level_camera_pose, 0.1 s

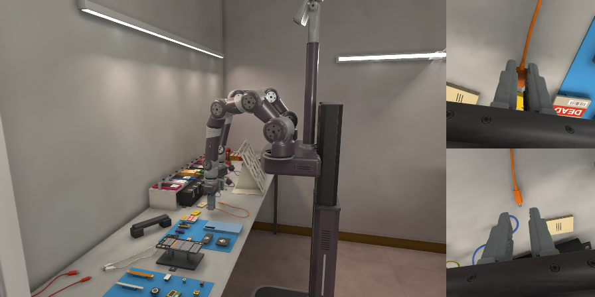R -27 520 1469, 0 100 0, -53 0 -85, 25. L -65 568 1342, 0 100 0, -27 0 -96, 14. Base. Camera 1408, 0 20 98, 100 1 0
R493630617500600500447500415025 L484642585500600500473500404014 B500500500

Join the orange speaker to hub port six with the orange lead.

R494630617500600500447500415025 L484642586500600500473500404000
